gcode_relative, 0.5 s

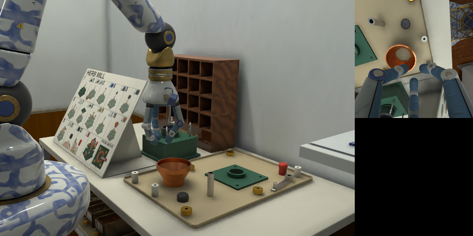R 425 10 958, 0 0 -100, -71 71 0, 25, tips 0 -21 147, 18 10 146, -18 10 147. Base. Camera -52 -717 1219, 57 79 -23, 81 -59 1

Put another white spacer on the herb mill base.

G91 G1 X-38.3 Y-36.8 Z-33.5 A0.3 B-0.2 C0.0 S25.1
